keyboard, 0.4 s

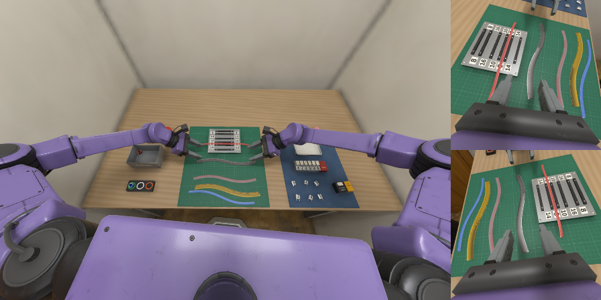R 124 611 338, -70 71 -1, -2 -1 100, 54. L -125 613 351, 70 71 3, 4 1 -100, 54. Base. Head 5 60. Camera 682, 0 86 50, 100 0 0

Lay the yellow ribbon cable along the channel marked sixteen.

R> d6 f9 s90 q1 j1 L> d2 f9 s81 q2 l1
